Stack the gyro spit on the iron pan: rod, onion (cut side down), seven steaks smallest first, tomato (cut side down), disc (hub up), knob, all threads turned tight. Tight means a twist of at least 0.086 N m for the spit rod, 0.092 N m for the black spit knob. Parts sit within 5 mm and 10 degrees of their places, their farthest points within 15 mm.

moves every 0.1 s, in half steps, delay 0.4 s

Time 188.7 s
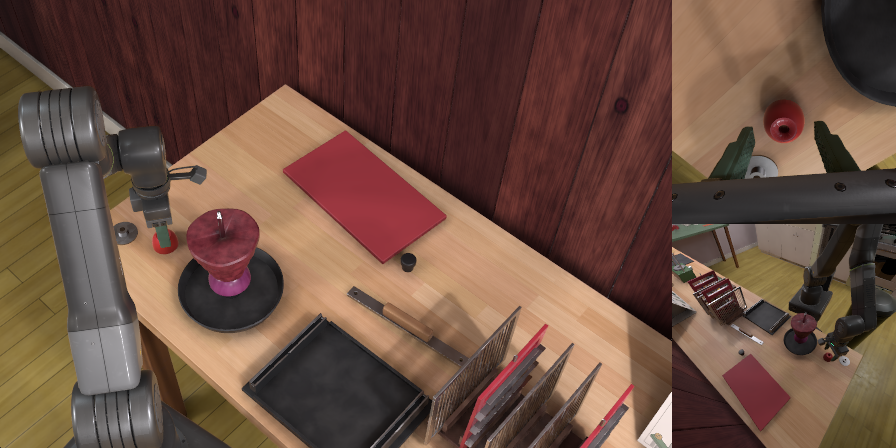C552 R416847513500600500522500403060e410715457

hold
hold
R500498498500500500497
R500498498500500500496
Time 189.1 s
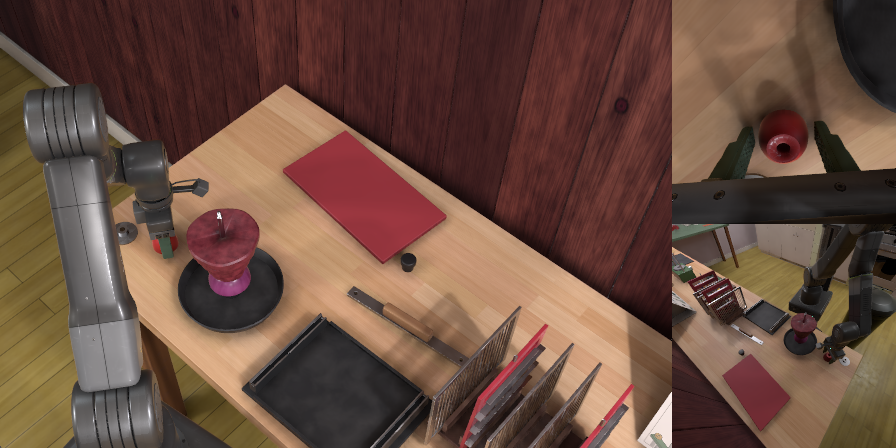C552 R416855513500600500522500403060e409719463

hold
hold
R500498498502500500497
hold
R500498498500500500497
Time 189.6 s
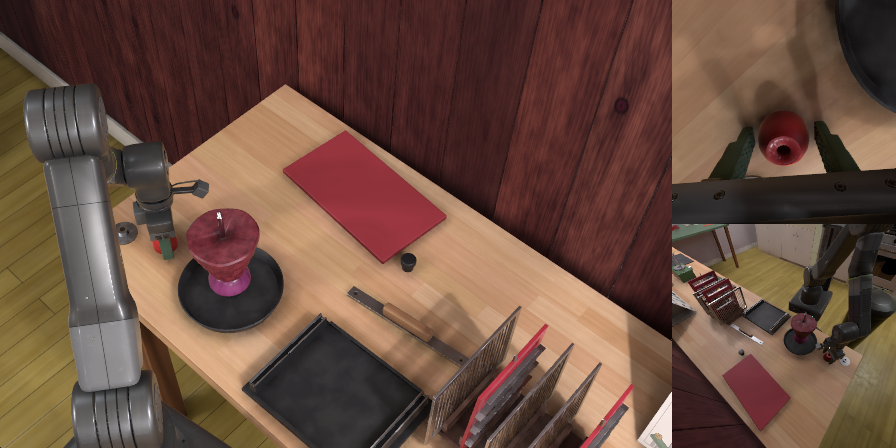C552 R416856513500600500522500403057e409719463

hold
R500500498500500500497
hold
hold
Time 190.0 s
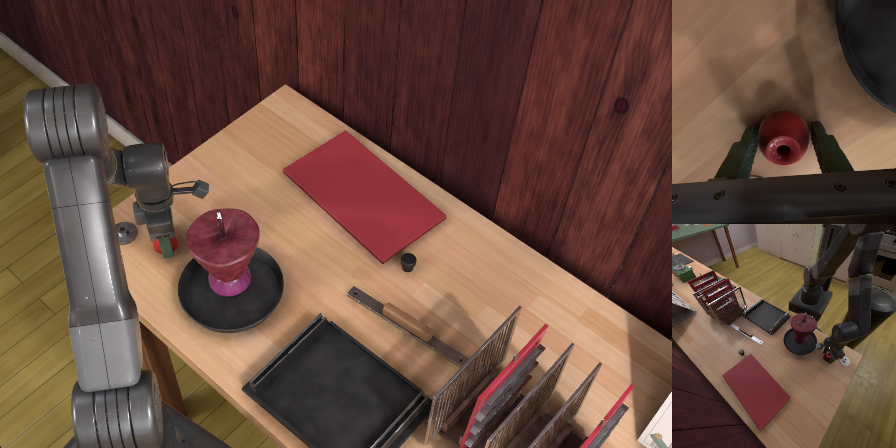C552 R416856513500600500522500403053e409719463

hold
hold
R501498496500500500497
R501498496500500500509
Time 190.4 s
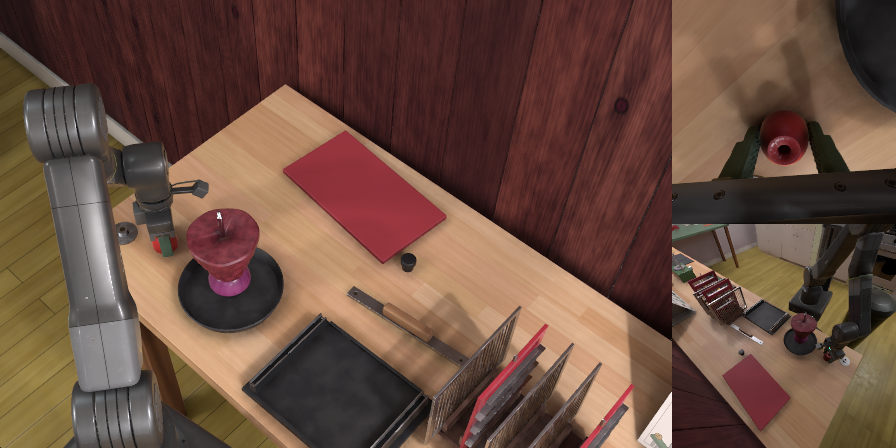C552 R416856513500600500522500403048e409719463

R500498498500500500497
R500498498500500500496
R500498498500500500509
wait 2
R500500498500500500497
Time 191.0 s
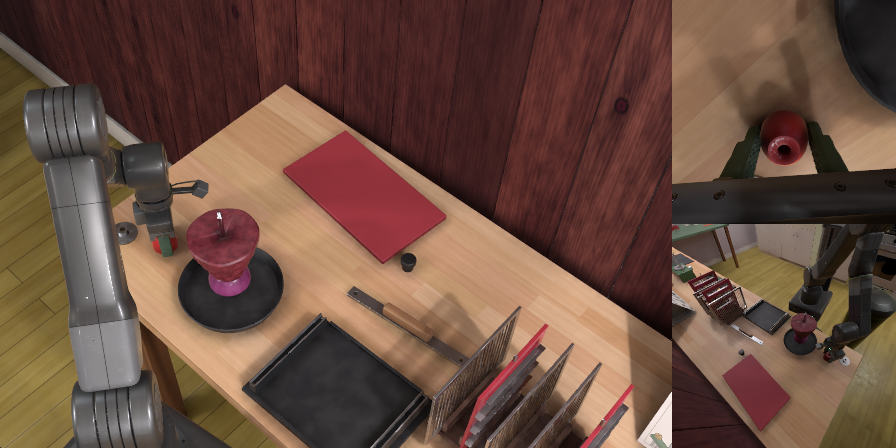C552 R416856513500600500522500403047e409719463

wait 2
R502500498502500500509
hold
R500500498500500500497
R500500498500500500496
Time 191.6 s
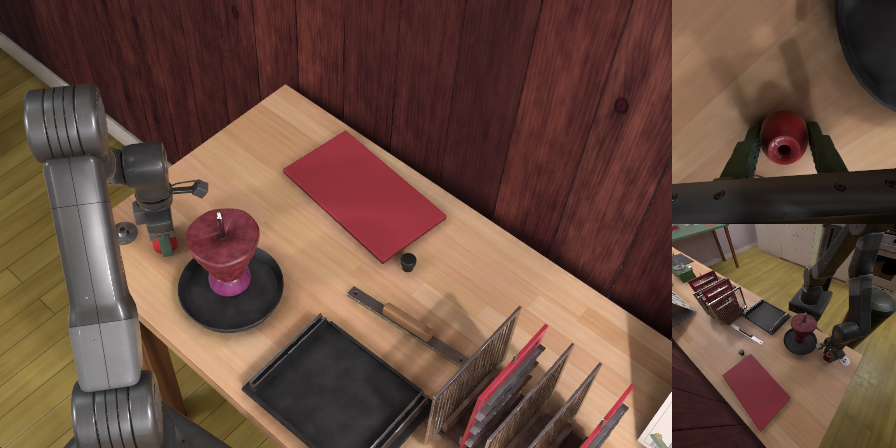C552 R416856513500600500522500403047e409719463

R500500498500500500509
hold
R500500498500500500497
R500500498500500500496
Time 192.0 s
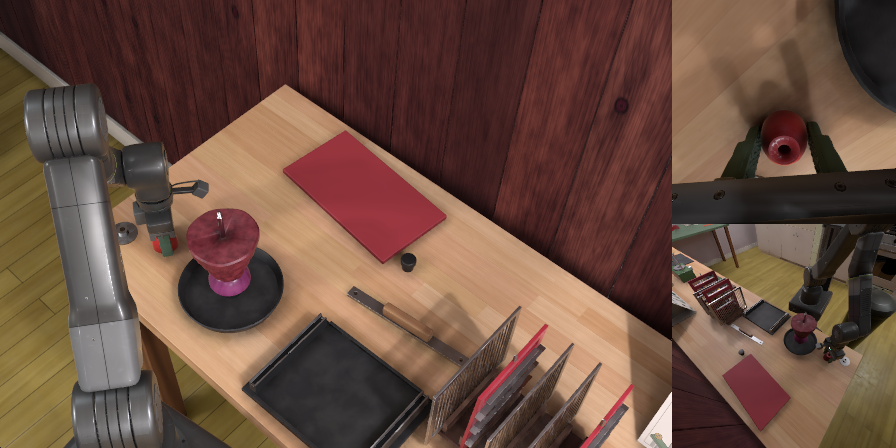C552 R416856513500600500522500403046e409719463

R500498498500500500509
hold
R502496498
R503480497502500500497
R503460497502500500509
R503444495
R508434491500500500509
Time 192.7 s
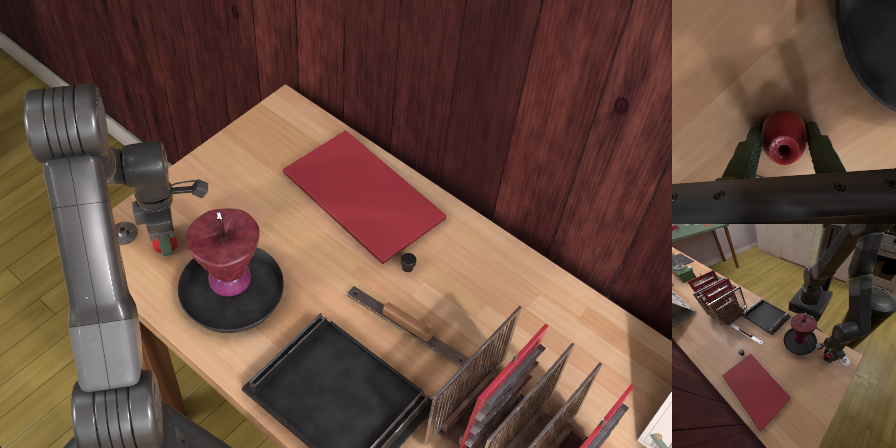C552 R416856513500600500522500403044e409719463

R518422483500500500497
R525414479498500500509
R528406473
R531402472
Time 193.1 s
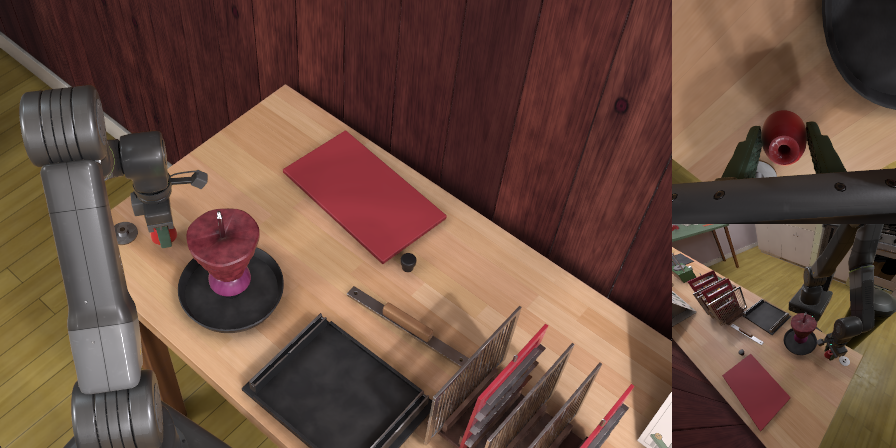C552 R417846513500600501522501403044e410715458

R533400470500498500500
R535398471
R535398471
R535400471
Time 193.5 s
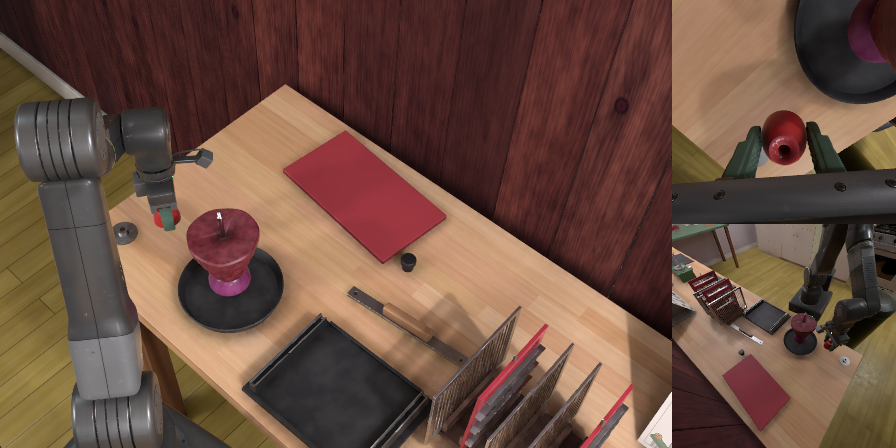C552 R422827508500600500522500402044e414706443

R538404467
R545412461
R557440451
R567470445
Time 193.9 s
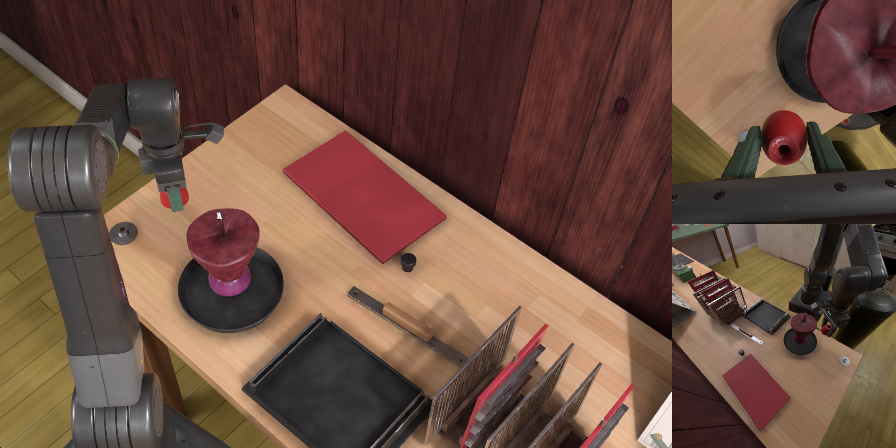C552 R430804502500600500523500403045e418699425

R562496450
R550514457
R534518473500498498500
R520516484
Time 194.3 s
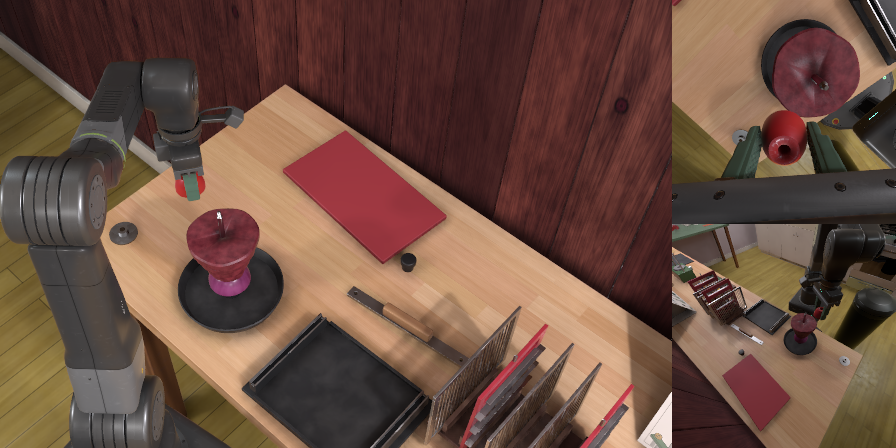C552 R441788492499600500523500403045e421696410

hold
R500502498
hold
R500500498
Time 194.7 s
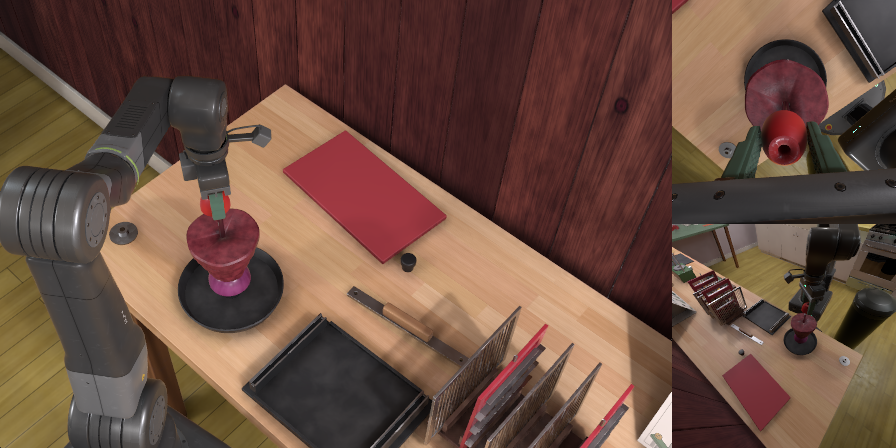C552 R451791485500600500524500403045e422695405

hold
hold
R500500500
R500500502
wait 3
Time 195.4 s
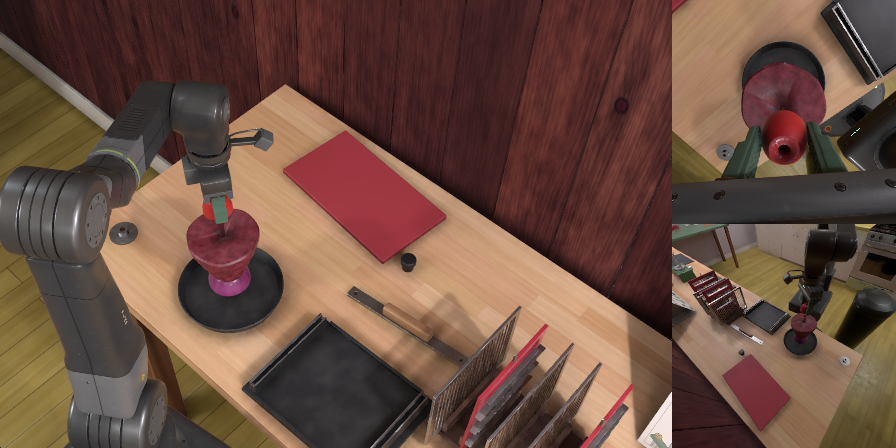C552 R451791484500600500524500403045e422695405

R500502498
R500506500
R502508500
R502508500
R500508500
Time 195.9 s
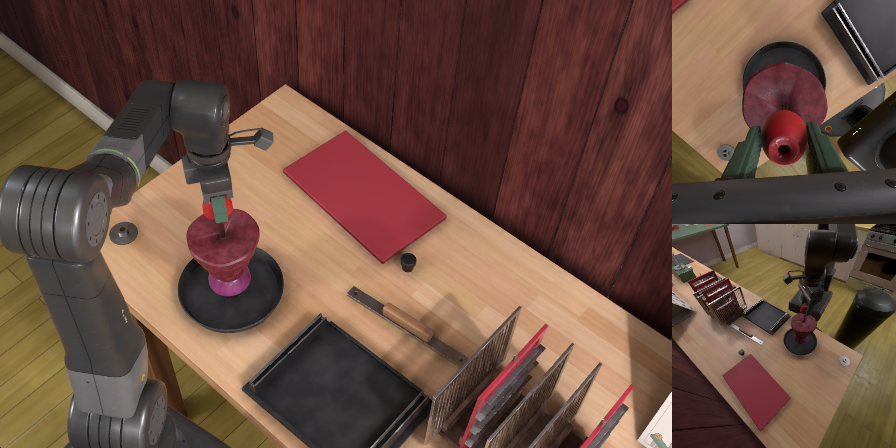C552 R451792484500600500524500403045e422695405

R500510498
R500510498
R500508498
R500508500
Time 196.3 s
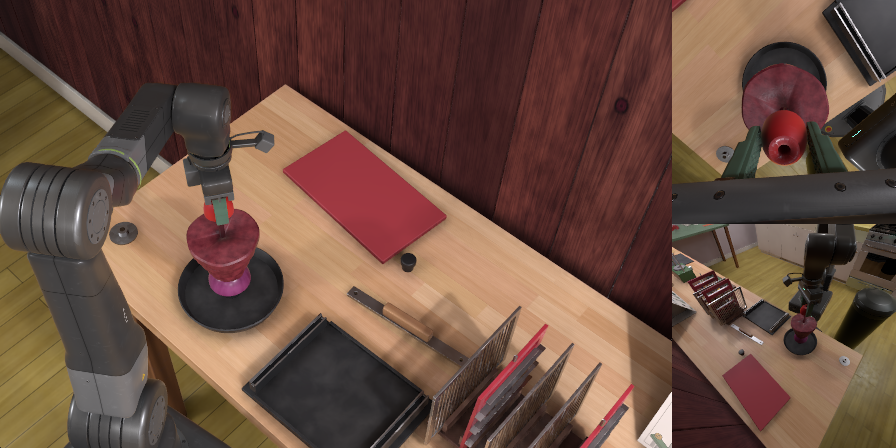C552 R451793485500600500524500403045e422696406

R500508500
R500508498
R500508498
R500510498
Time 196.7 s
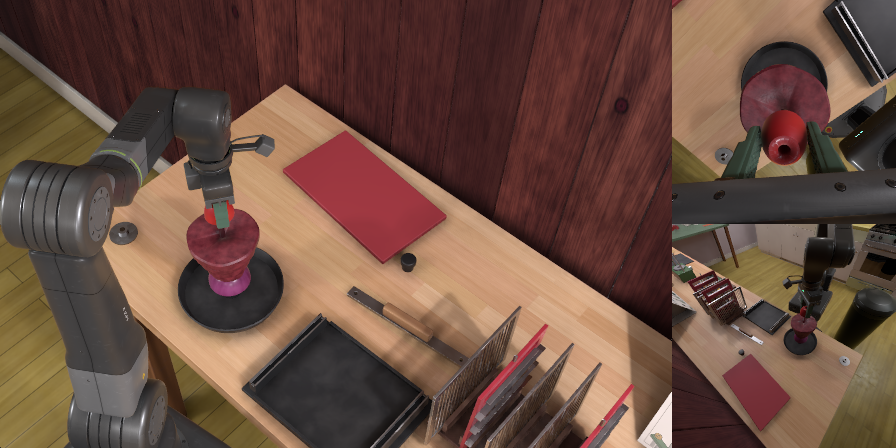C552 R451796485500600500524500403045e422696407

R500500498
hold
hold
hold
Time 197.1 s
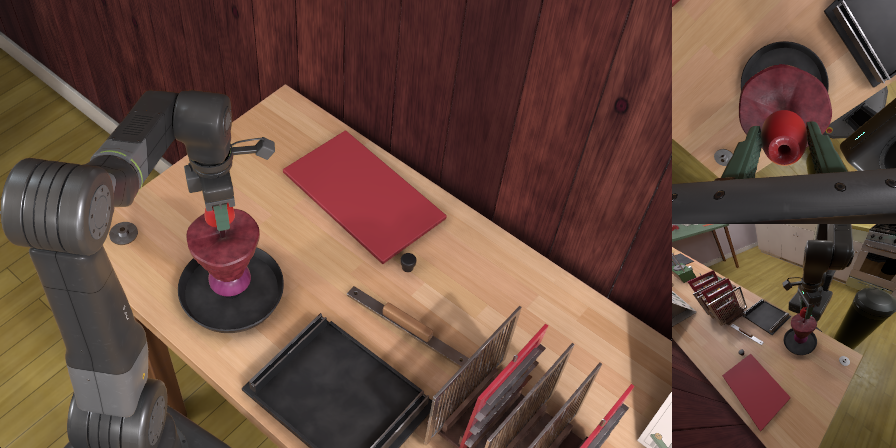C552 R451797485500600501524500403045e422696408

hold
hold
R500502500
R500506500
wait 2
R500510498
R500514498
R500516500
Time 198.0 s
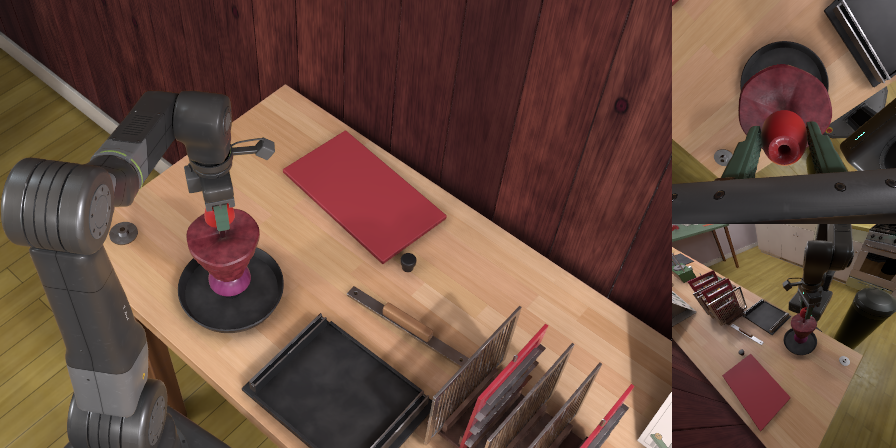C552 R451797485500600500524500403045e422696408

R500516500
R500514498
hold
hold
hold
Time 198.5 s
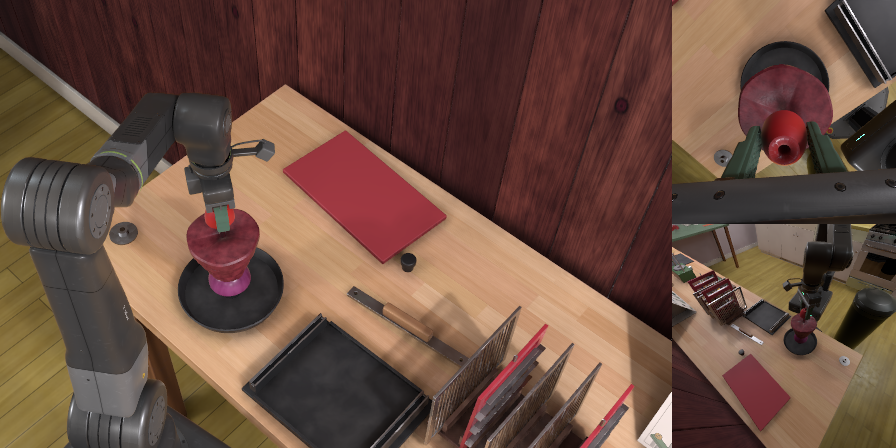C552 R451798485500600501524501403045e422696408

R500516498
R500524498
R500528498
R500528500
R500528498
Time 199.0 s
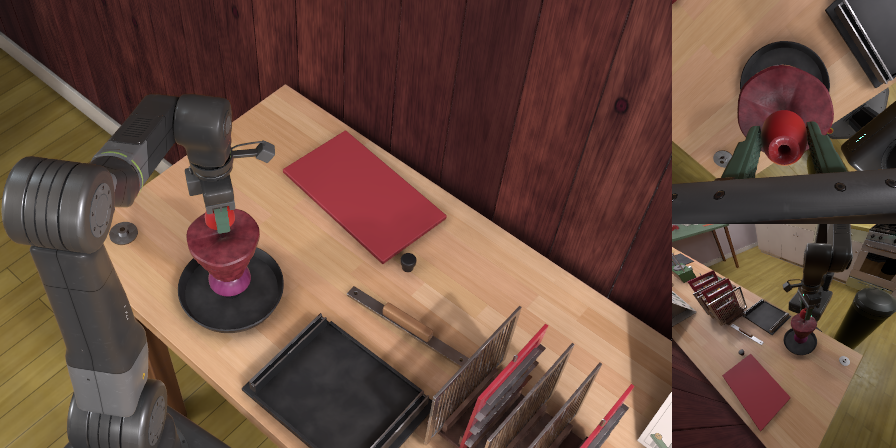C552 R451799485500600501524501403045e422696409

R500528498
R500530498
R500530498
R500528500
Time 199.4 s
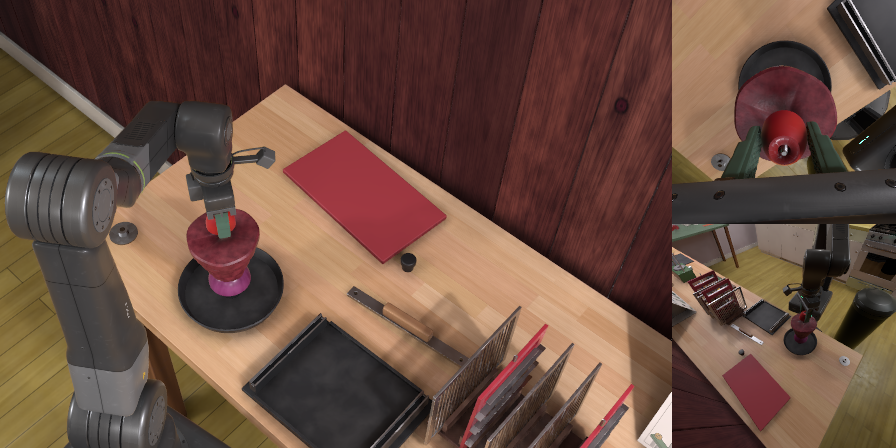C552 R451803485500600501524501403045e423696411

R500528498
R500528498
R500524498
R500518498
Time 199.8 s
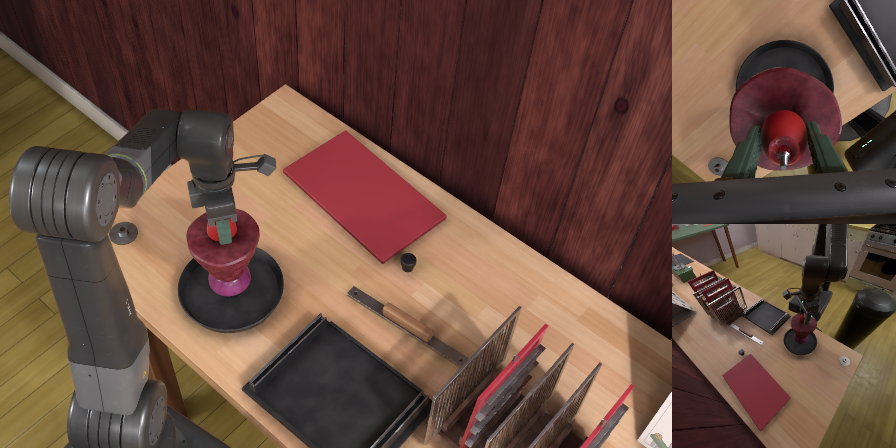C552 R451807485500600501524501403045e423696413

hold
R500514498498500500509
hold
hold
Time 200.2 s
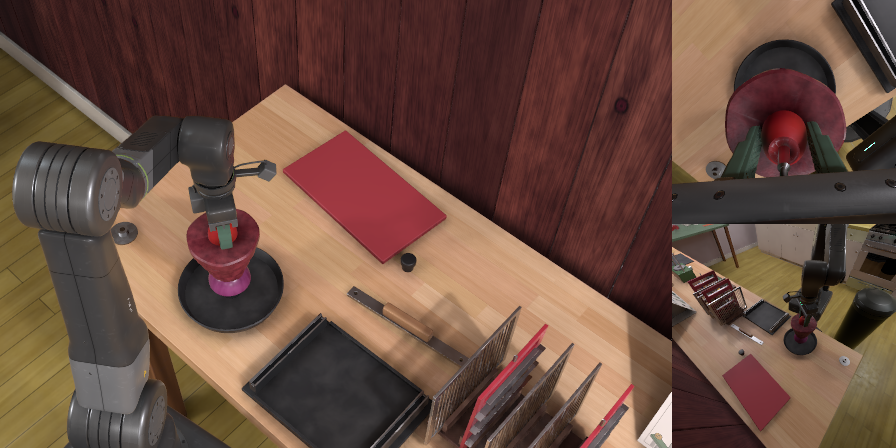C552 R451810485500600501524501403045e423697415

hold
hold
hold
R500504498500502502490
R500500498500502502516
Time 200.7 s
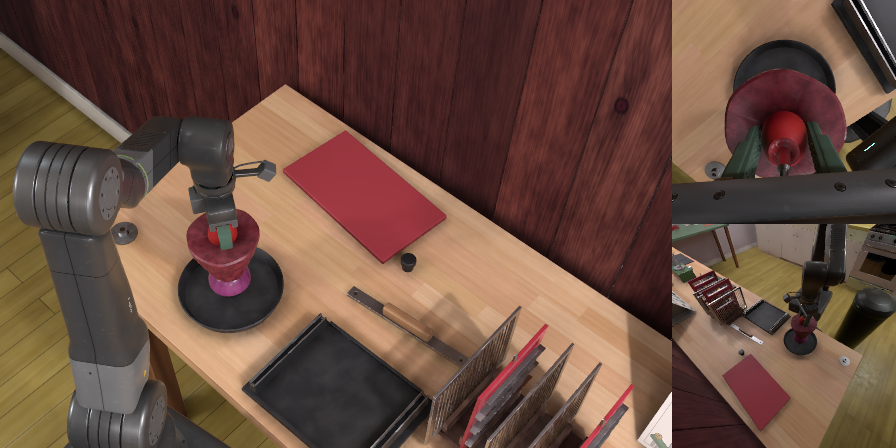C552 R451811485500600500524500403045e423697416

R500498500
R500498498500500500500
hold
R498496498
R498480500
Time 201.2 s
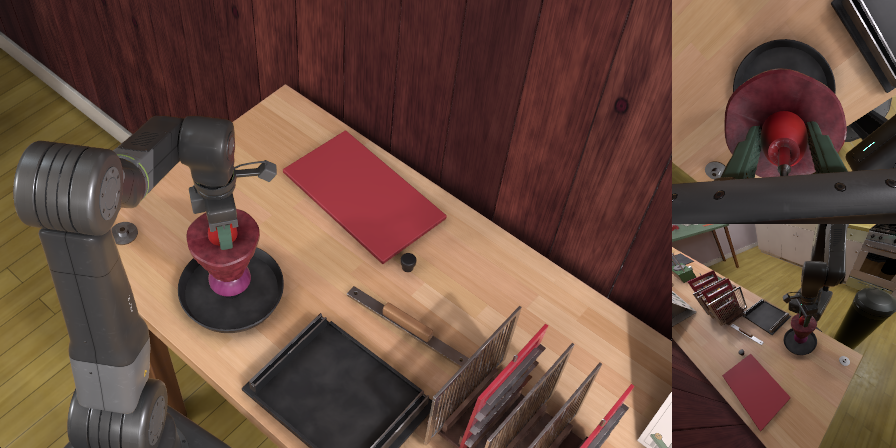C552 R451811485500600500524500403045e423697416

R500456500
R500428498
R492412498500500500475
R458434495500496500500
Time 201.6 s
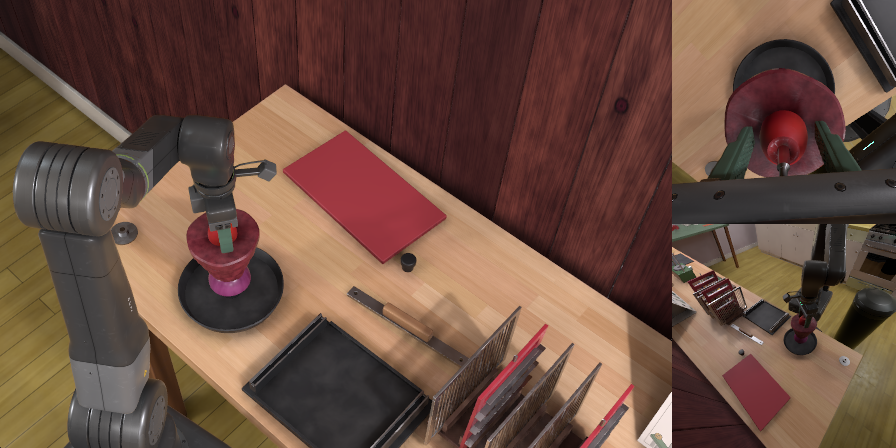C552 R451810485500600500524500403061e423697415

R424470494500490500500
R409512503500486500500
R408542517500486502500
R418564532500486502500
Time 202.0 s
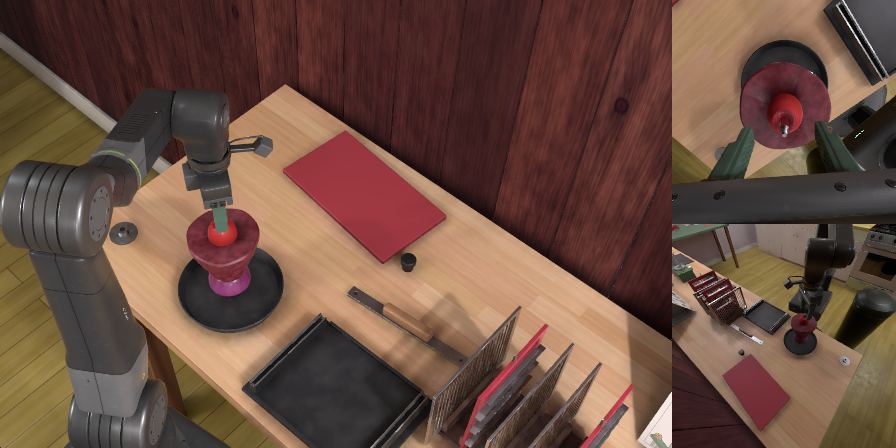C552 R450794485500600500524500403061e422696407

R428572542500484502500
R437578548500484502500
R440580551502486500500
R444580553502488500500
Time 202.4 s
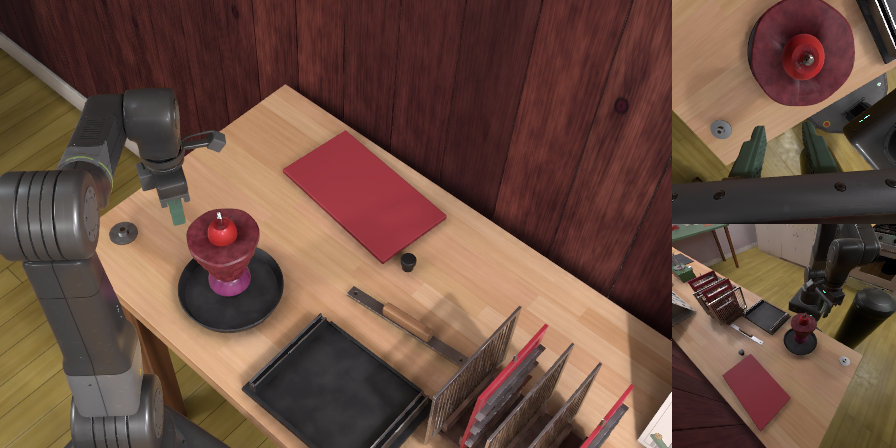C552 R430798487500600500534500406036e420695404

R446580554500486502500
R447582556500486502500
R448580554502486500500
R448578550502486500500
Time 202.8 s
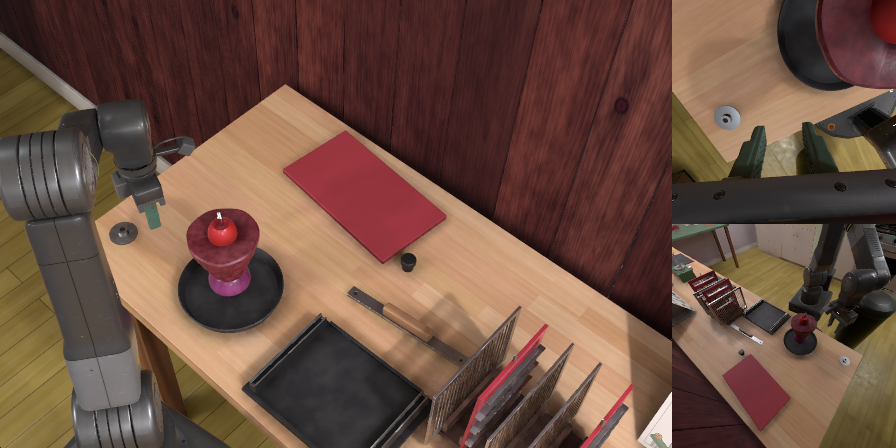C552 R416815497501600500544500410036e415698422

R453574549502488500500
R460562543502490500500
R469548532502492502500
R477534520502494502500
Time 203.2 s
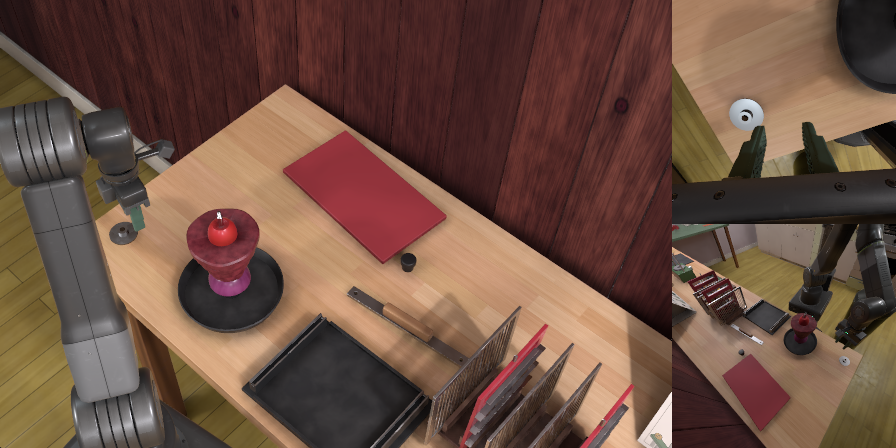C552 R404832510500600500554499416036e407707442

R485520513
R495508505
R500502500
hold
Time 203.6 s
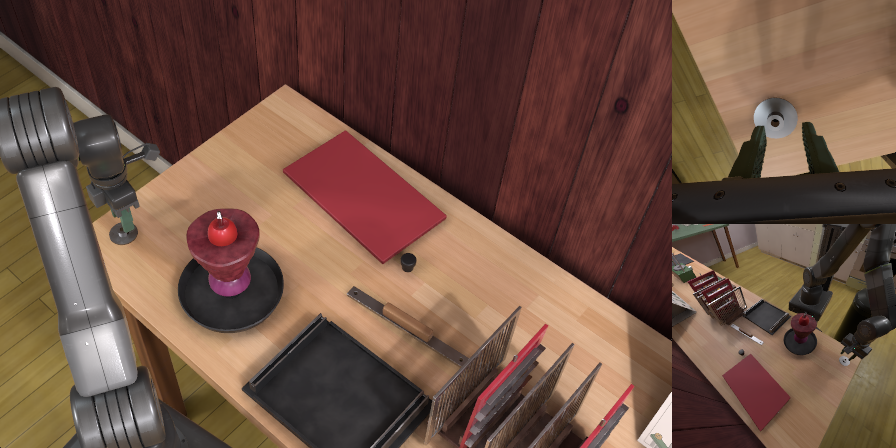C552 R396845518500600500560500420036e400716456

hold
R500516498
R498532498
R498534498
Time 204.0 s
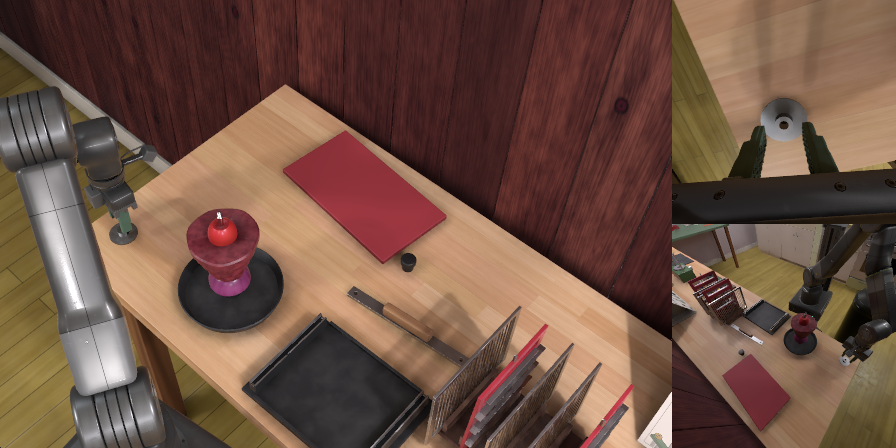C552 R394847520500600500560500420036e398718459

R500526498500498500500
R500512498
hold
R500498498
R502498498500500500464
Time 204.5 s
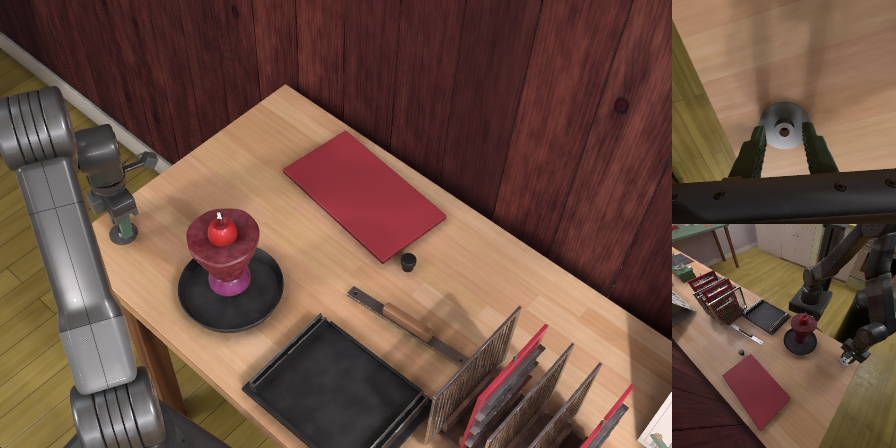C552 R394853520500600500560500420036e397721462

hold
hold
hold
hold
hold
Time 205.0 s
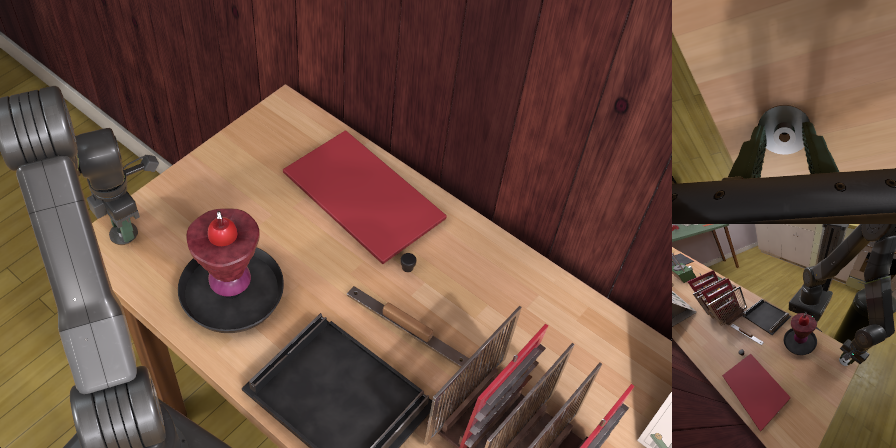C552 R394855520500600500561500421036e397722464

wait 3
R500480498
R503458497
R508444491
R515436489
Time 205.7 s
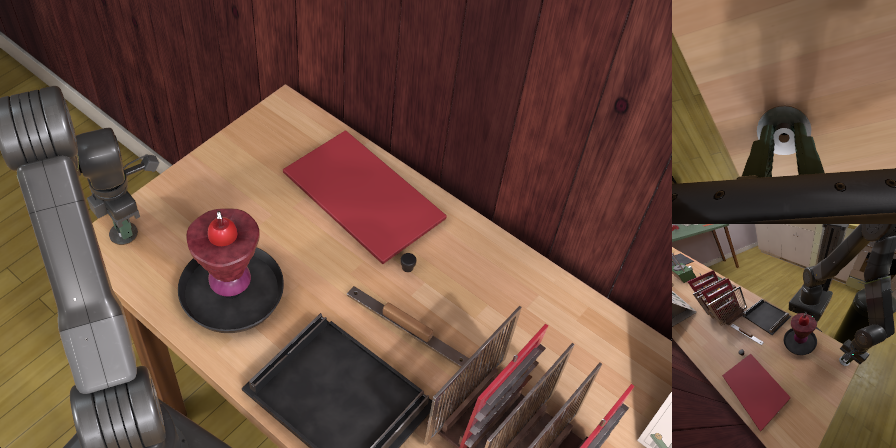C552 R394855520500600500561500421020e397722464

R528428482500498500500
R543422472
R552418466500496500500
R557414463
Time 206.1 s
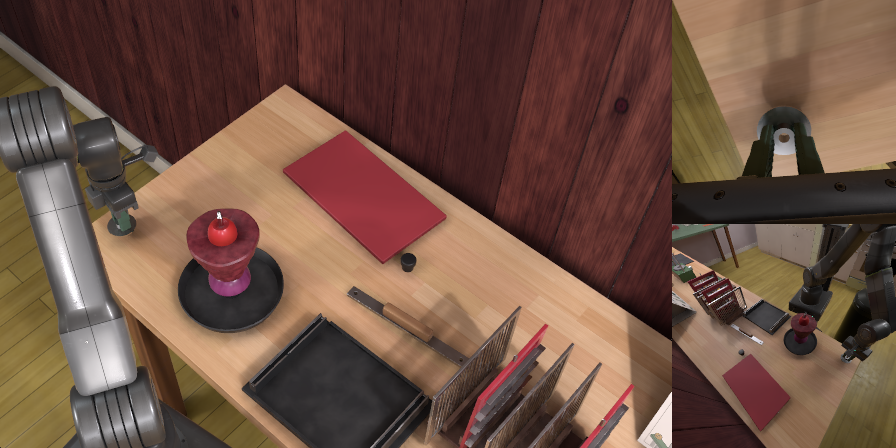C552 R395846519500600500561500421020e399718459

R557412463500496498500
R557412463
R557412463498496500500
R557412463
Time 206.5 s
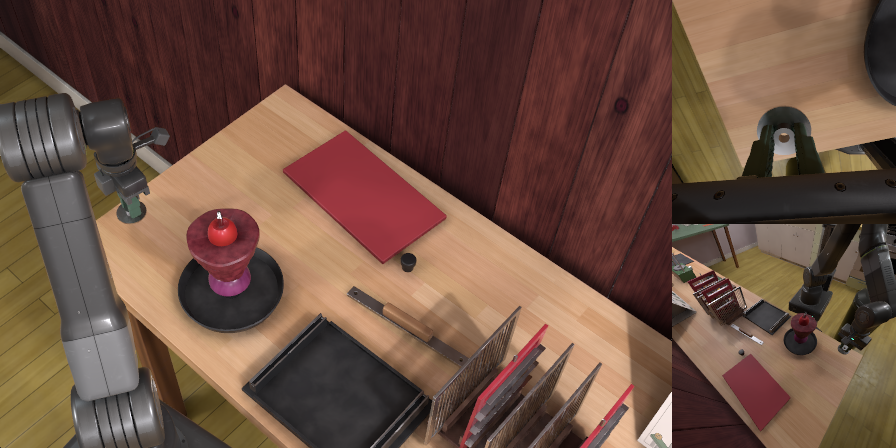C552 R405828513499600500563501422020e406709446

R557414463500496500500
R559414463
R564418460500496500500
R571430456498496500500
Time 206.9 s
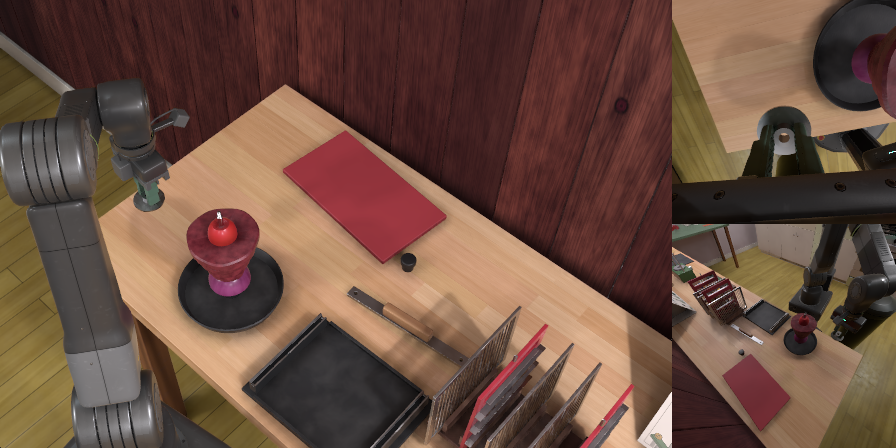C552 R417809505500600500565500424020e414701429

R577456453498496498500
R580482452500496498500
R571502456
R557514465500498500500
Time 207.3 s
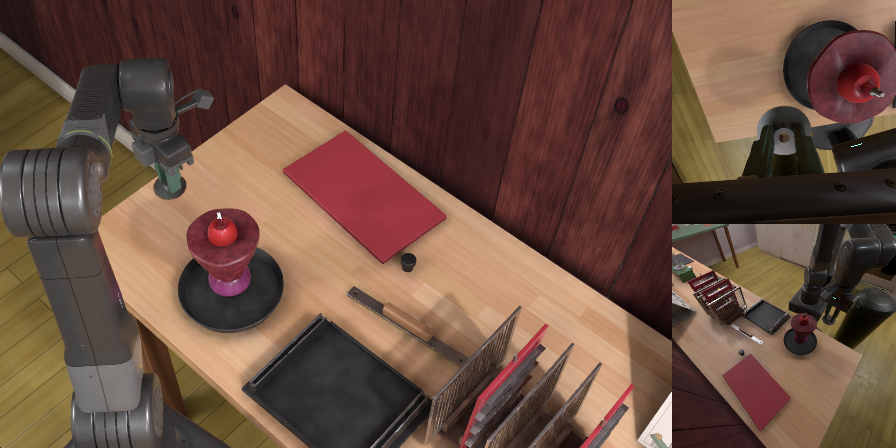C552 R431791497499600501567501426020e419697414

R538518477
R521516486
hold
hold
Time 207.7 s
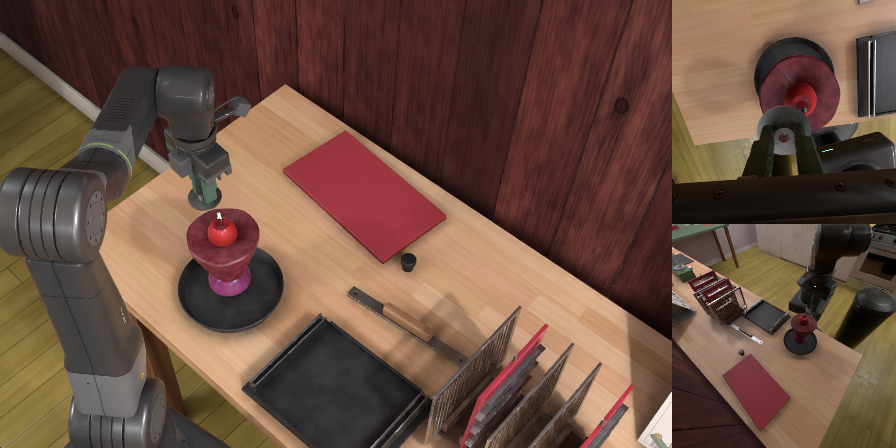C552 R447787487500600501569501427020e421695405

hold
hold
R500510498
R500520498
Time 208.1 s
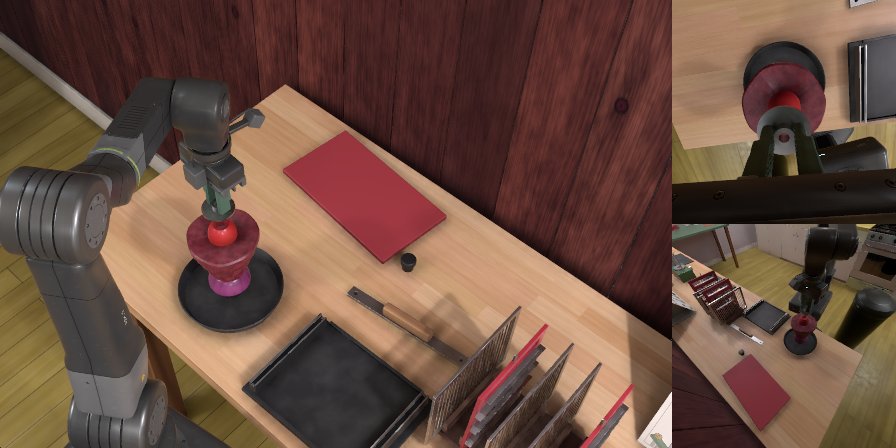C552 R451790485500600500569500428020e422695404

R500524500
R500526500
R500528498
R500528498
R500524498
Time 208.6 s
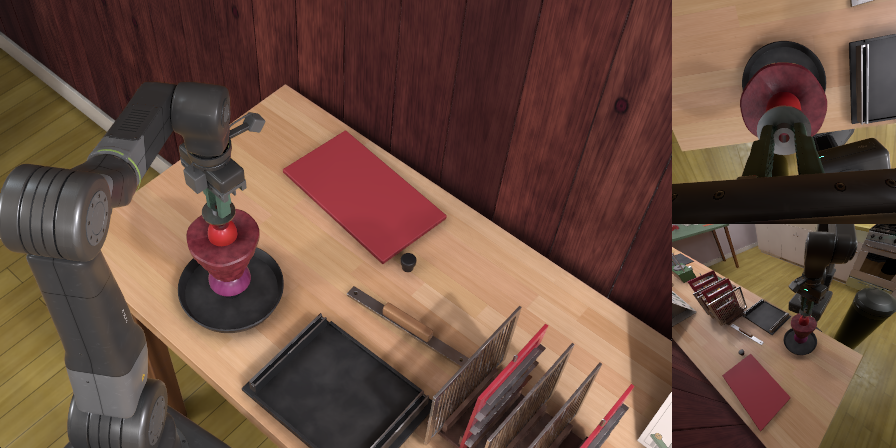C552 R451793484500600500569500428020e422696405

R500518500
R500510500
R500502498
hold
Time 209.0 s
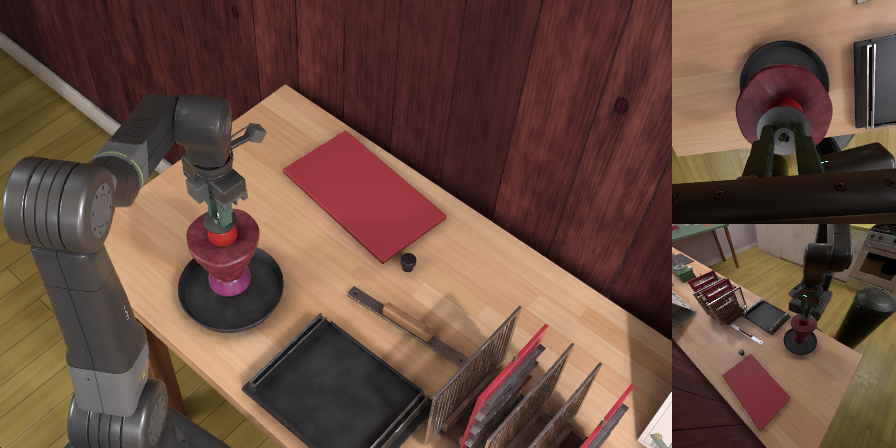C552 R451800485500600501569501428020e422696408

hold
R500502498500500500516
hold
hold
hold
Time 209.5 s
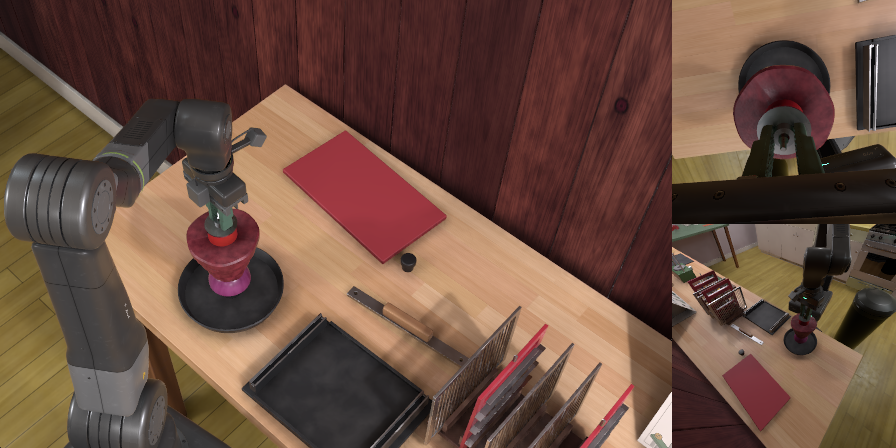C552 R451801485500600501569500428019e422696410

hold
R500498500
R500488500
R500472500
R510464500500502500511
R530466502498506500500
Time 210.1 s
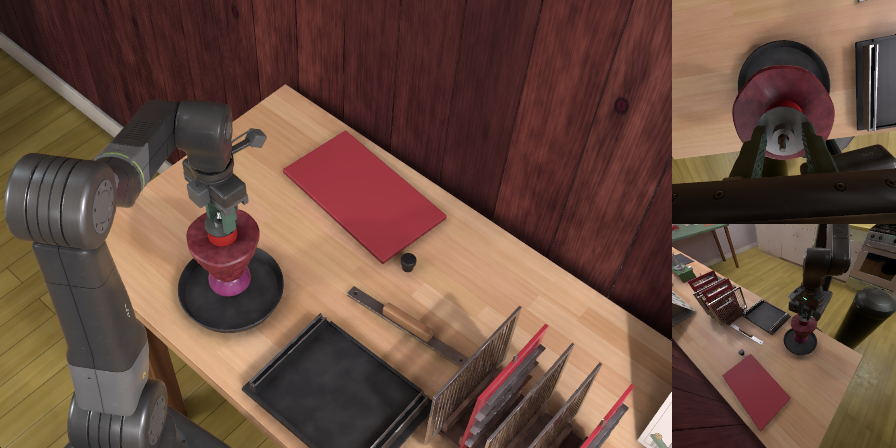C552 R451802485500600500569500428036e422696410

R553488509500510500500
R571526513500512500500
R579554515500514500500
R581560515500516500500
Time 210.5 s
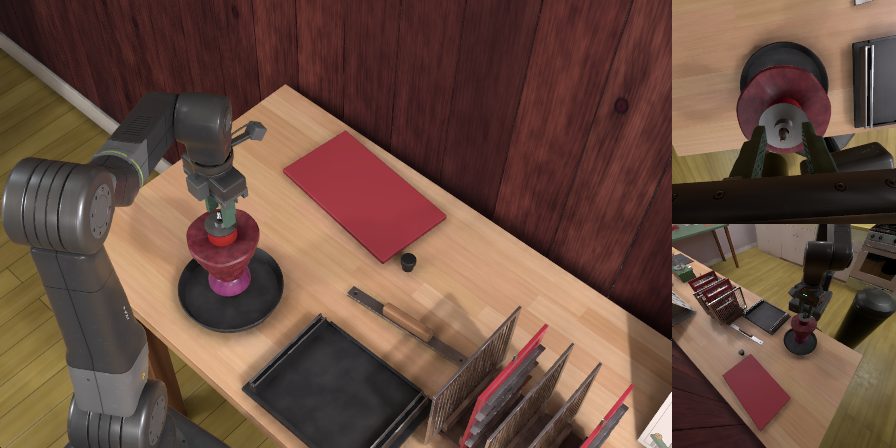C552 R452797485500600500569500427036e422696408

R581558515500516498500
R581558513500516498500
R579558513500516500500
R579558513500514500500
